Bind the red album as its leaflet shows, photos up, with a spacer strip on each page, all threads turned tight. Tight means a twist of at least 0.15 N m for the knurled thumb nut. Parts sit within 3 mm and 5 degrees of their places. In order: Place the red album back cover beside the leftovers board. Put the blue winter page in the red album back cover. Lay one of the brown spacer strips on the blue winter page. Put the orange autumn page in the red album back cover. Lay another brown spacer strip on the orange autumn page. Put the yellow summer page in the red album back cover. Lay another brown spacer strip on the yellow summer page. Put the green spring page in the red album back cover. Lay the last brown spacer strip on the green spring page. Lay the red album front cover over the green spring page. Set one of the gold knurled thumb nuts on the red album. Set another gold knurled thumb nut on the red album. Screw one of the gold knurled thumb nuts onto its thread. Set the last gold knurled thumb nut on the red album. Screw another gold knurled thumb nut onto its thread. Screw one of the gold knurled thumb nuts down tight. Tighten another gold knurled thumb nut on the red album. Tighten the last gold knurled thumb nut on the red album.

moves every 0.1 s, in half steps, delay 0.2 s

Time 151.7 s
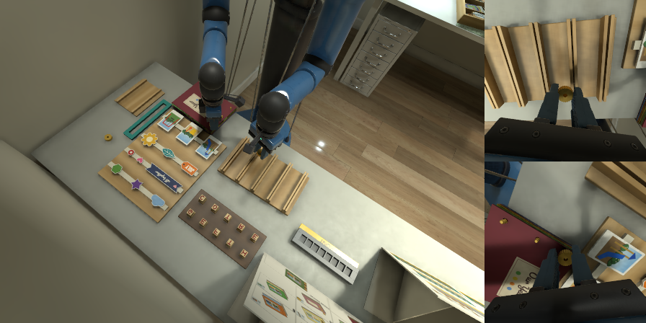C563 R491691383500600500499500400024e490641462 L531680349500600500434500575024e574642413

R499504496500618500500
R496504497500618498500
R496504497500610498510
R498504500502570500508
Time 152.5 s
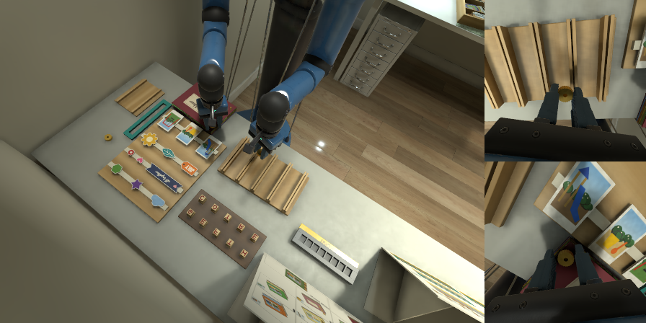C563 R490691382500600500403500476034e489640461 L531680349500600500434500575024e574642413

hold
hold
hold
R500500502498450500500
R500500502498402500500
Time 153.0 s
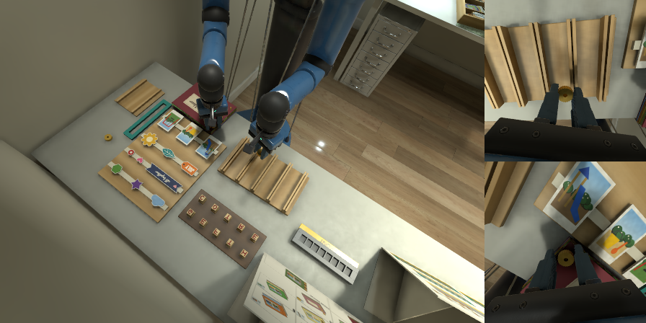C563 R490691382500600500403500476032e489640461 L531680349500600500434500575024e574642413

R499498504500384500500
R499498504500382500500
R498500502500384500500
R498500502500384500500
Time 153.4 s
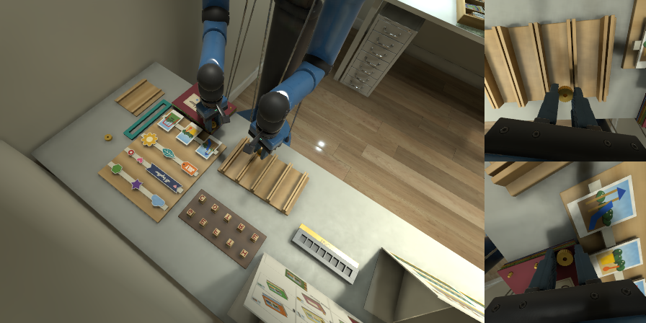C563 R490691382500600500433500426032e489641462 L531680349500600500434500575024e574642413

R500498502500382500500
R500498502500382500500
R500500500498382500500
R500500500498382500500
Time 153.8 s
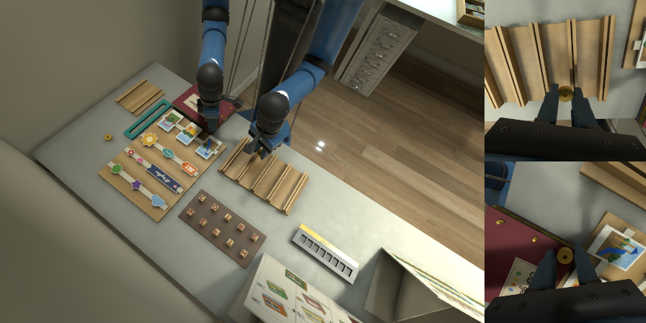C563 R490691383500600500515500401032e489641462 L531680349500600500434500575024e574642413

R500500500500384502500
R500500500500384502500
R500500500500382500500
R500500500500382500500
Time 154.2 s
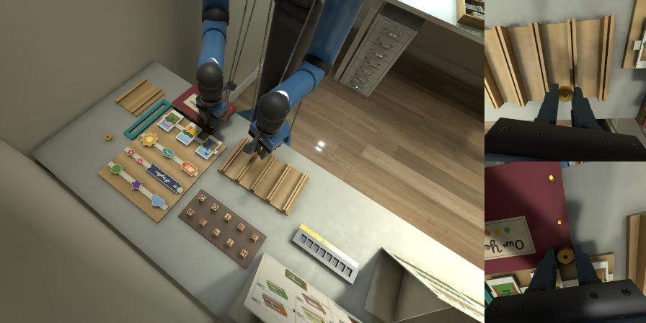C563 R490691383500600500591500460032e489641462 L531680349500600500434500575024e574642413

R500500500500382500500
R502498500500382500500
R500498500500384500500
R500500500498384500500
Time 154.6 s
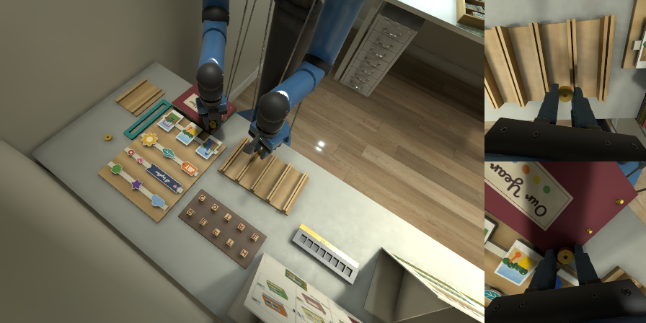C563 R490691382500600500593500536032e489641462 L531680349500600500434500575024e574642413

R500500500498382500500
R500500500500382502500
R500500500500384502500
R500500500500382500500
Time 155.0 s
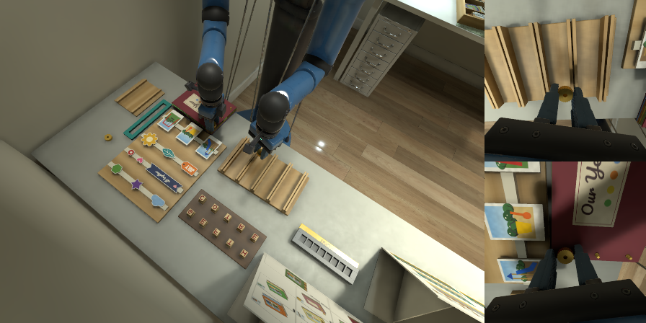C563 R490691382501600500530500595032e489641462 L531680349500600500434500575024e574642413

R500498500500382500500
R500498500498382500500
R500500500498382500500
R500500502500392500468
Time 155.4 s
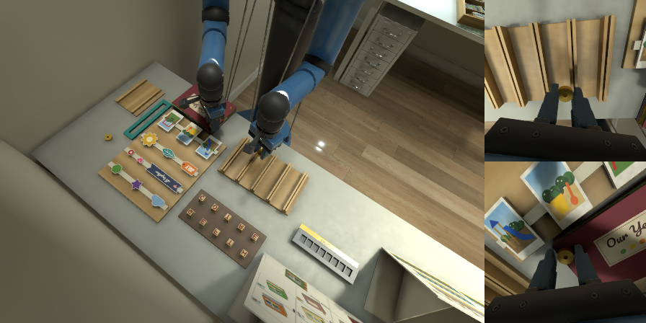C563 R490691382500600500436500577032e489641462 L531680349500600500434500575024e574642413

R500500502500434500500
R500500500500476500500
hold
hold
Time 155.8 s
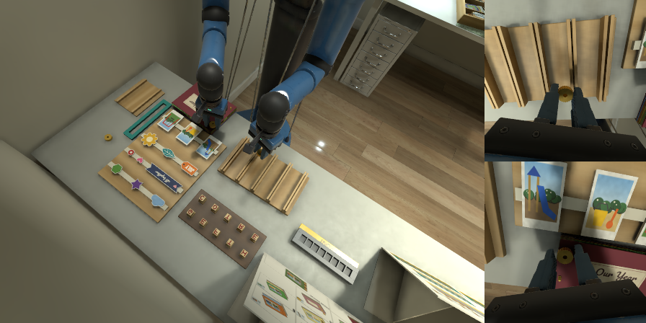C563 R490691383500600500403500524032e489641462 L531680349500600500434500575024e574642413

hold
hold
hold
R500500500500550500500
R500500500500600500500
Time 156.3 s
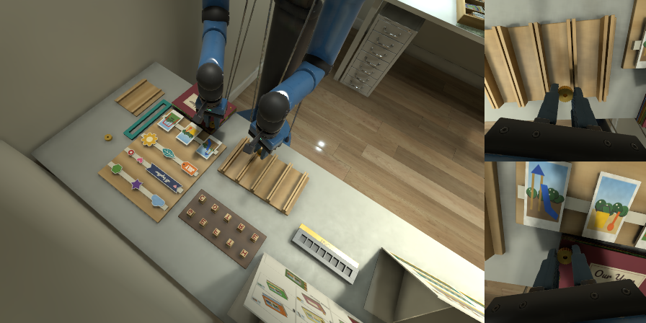C563 R490691383500600500403500524024e489641462 L531680349500600500434500575024e574642413

R500500500500616500500
R500500500500618500500
R500500500500618500500
R500500500500616500500
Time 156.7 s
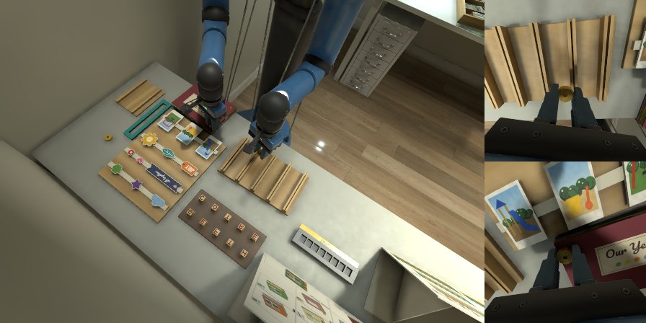C563 R490691383500600500451500587024e489641462 L531680349500600500434500575024e574642413

R500500500500616500500
R500500500500618498500
R500500500500618498500
R500500500502618498500
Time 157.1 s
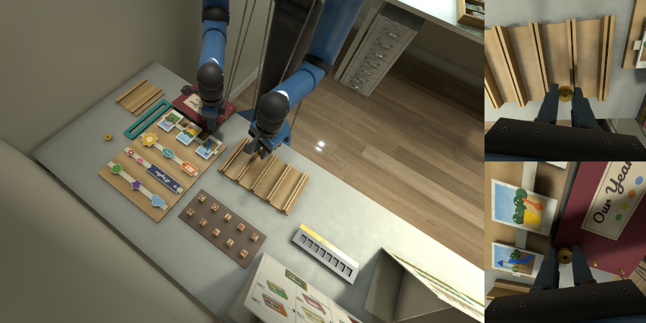C563 R489691383500600499537501593024e489641462 L531680349500600500434500575024e574642413

R500500500502618498500
R502500500502616498500
R502500500500616498500
R502500500500618498500
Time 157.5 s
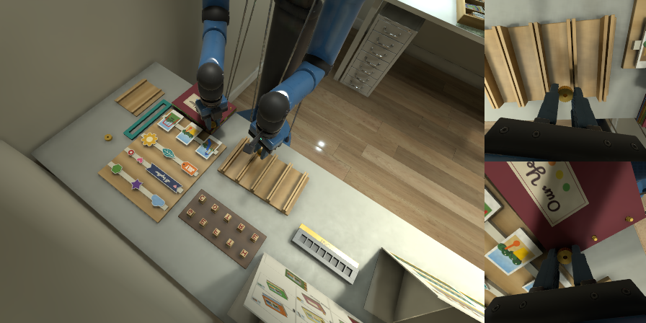C563 R489691383500600499592500540024e489641462 L531680349500600500434500575024e574642413

R500500500500618498500
R500500500500618498500
R500500500500618498500
R500500500500616498500
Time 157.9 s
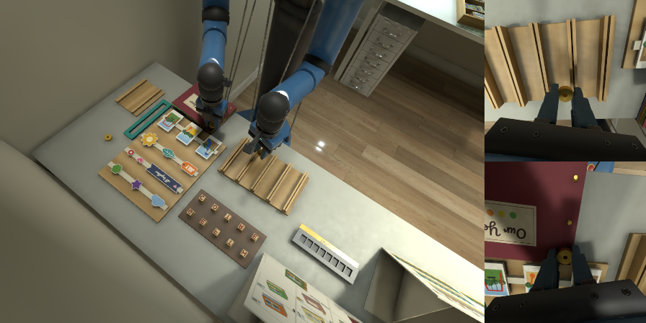C563 R490691383499600500589500454024e489641462 L531680349500600500434500575024e574642413

R500500500500616498500
R500500500500618498500
R500500500500618500500
R500500500500618500500
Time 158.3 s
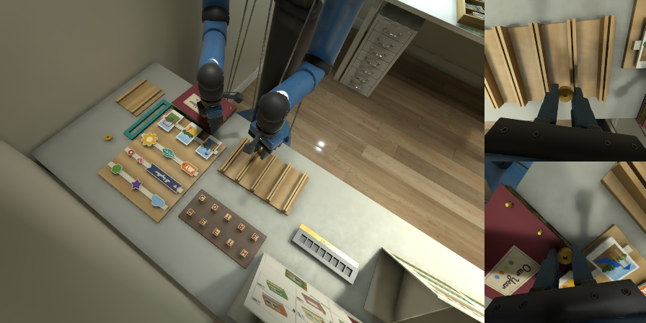C563 R490691382500600500520500402024e489641462 L531680349500600500434500575024e574642413

R500500500500618500500
R500500500500616500500
R500500500500616500500
R500500500500610500510
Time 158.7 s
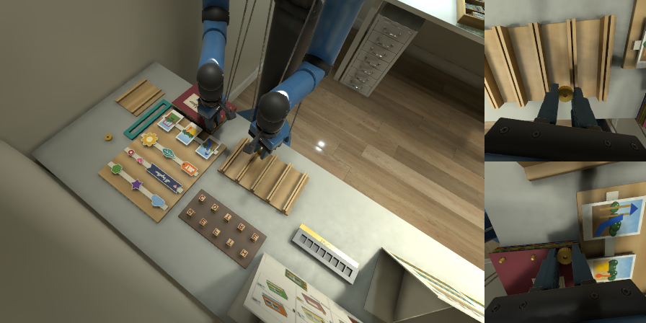C563 R490691382500600500428500430024e489641462 L531680349500600500434500575024e574642413

R500500500500570500508
hold
R500500500500504500500
hold
